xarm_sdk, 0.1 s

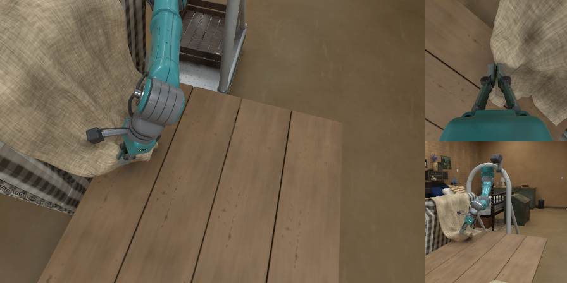R 1125 158 904, 27 -46 -84, -77 -63 10, 4. Camera 1294 416 1463, -44 -9 -89, -27 96 4
arm.set_servo_cartesian([1125.3, 158.0, 903.9, 173.0, -31.7, -46.7])
arm.set_gripper_position(34)

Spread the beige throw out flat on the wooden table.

arm.set_servo_cartesian([1149.5, 181.6, 921.3, 175.2, -34.1, -42.1])
arm.set_gripper_position(0)
